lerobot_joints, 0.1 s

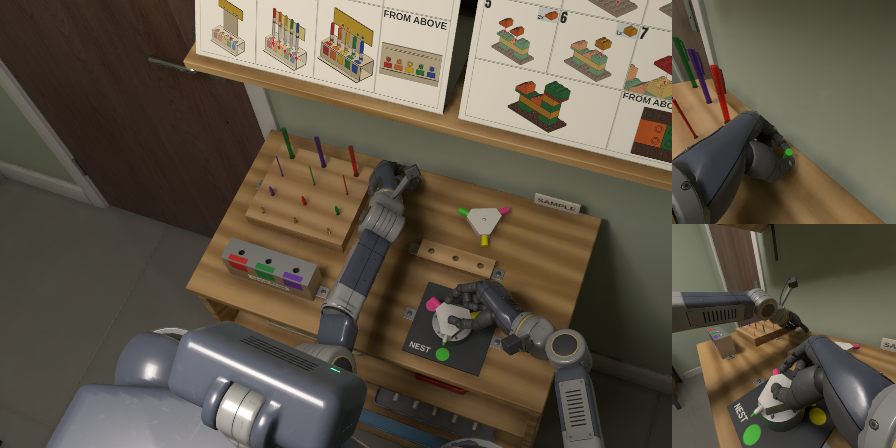R joints 67 39 -95 82 114 -45 -36, 456 -53 63, -19 76 -62, 83 46 31, 10, tips 17 29 124, 15 65 126, 7 43 74, -10 40 66, -22 39 60. L joints -32 42 44 51 -54 -32 91, 726 128 27, 61 -35 -71, -51 -86 -1, 1, tips 15 -35 124, 16 -59 125, 7 -44 67, -10 -41 60, -22 -41 54. Torso joints 609. Base. Camera -105 -265 1445, 41 30 -86, 38 -91 -14
{"right_j1.pos": 66.9, "right_j2.pos": 39.5, "right_j3.pos": -95.5, "right_j4.pos": 82.3, "right_j5.pos": 114.0, "right_j6.pos": -45.5, "right_j7.pos": -36.3, "right_grip.pos": 10, "right_thumb_x.pos": 17.1, "right_thumb_y.pos": 29.5, "right_thumb_z.pos": 123.6, "right_index_x.pos": 15.0, "right_index_y.pos": 64.8, "right_index_z.pos": 125.7, "right_middle_x.pos": 6.7, "right_middle_y.pos": 43.5, "right_middle_z.pos": 74.0, "right_ring_x.pos": -10.2, "right_ring_y.pos": 40.3, "right_ring_z.pos": 66.0, "right_little_x.pos": -21.7, "right_little_y.pos": 38.7, "right_little_z.pos": 59.5, "left_j1.pos": -32.2, "left_j2.pos": 41.6, "left_j3.pos": 43.7, "left_j4.pos": 50.6, "left_j5.pos": -54.1, "left_j6.pos": -31.7, "left_j7.pos": 90.6, "left_grip.pos": 1, "left_thumb_x.pos": 15.2, "left_thumb_y.pos": -35.1, "left_thumb_z.pos": 124.3, "left_index_x.pos": 15.8, "left_index_y.pos": -58.8, "left_index_z.pos": 125.3, "left_middle_x.pos": 6.6, "left_middle_y.pos": -44.1, "left_middle_z.pos": 67.0, "left_ring_x.pos": -9.6, "left_ring_y.pos": -41.1, "left_ring_z.pos": 59.5, "left_little_x.pos": -21.5, "left_little_y.pos": -40.6, "left_little_z.pos": 53.9, "t1.pos": 609.2, "forward.pos": 0.0, "left.pos": 0.0, "turn_left.pos": 0.0}

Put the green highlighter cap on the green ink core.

{"right_j1.pos": 66.9, "right_j2.pos": 38.7, "right_j3.pos": -95.8, "right_j4.pos": 81.2, "right_j5.pos": 113.3, "right_j6.pos": -45.6, "right_j7.pos": -38.1, "right_grip.pos": 37, "right_thumb_x.pos": -3.9, "right_thumb_y.pos": 3.6, "right_thumb_z.pos": 122.7, "right_index_x.pos": 14.8, "right_index_y.pos": 65.2, "right_index_z.pos": 125.7, "right_middle_x.pos": 6.6, "right_middle_y.pos": 43.4, "right_middle_z.pos": 74.0, "right_ring_x.pos": -10.3, "right_ring_y.pos": 40.4, "right_ring_z.pos": 66.0, "right_little_x.pos": -21.5, "right_little_y.pos": 38.6, "right_little_z.pos": 59.4, "left_j1.pos": -33.7, "left_j2.pos": 39.6, "left_j3.pos": 42.1, "left_j4.pos": 56.4, "left_j5.pos": -48.6, "left_j6.pos": -33.2, "left_j7.pos": 81.6, "left_grip.pos": 0, "left_thumb_x.pos": 16.1, "left_thumb_y.pos": -42.1, "left_thumb_z.pos": 122.4, "left_index_x.pos": 16.7, "left_index_y.pos": -52.8, "left_index_z.pos": 123.4, "left_middle_x.pos": 6.5, "left_middle_y.pos": -44.0, "left_middle_z.pos": 66.7, "left_ring_x.pos": -9.6, "left_ring_y.pos": -41.3, "left_ring_z.pos": 59.4, "left_little_x.pos": -21.3, "left_little_y.pos": -40.6, "left_little_z.pos": 53.8, "t1.pos": 608.4, "forward.pos": -0.1, "left.pos": 0.1, "turn_left.pos": 0.0}
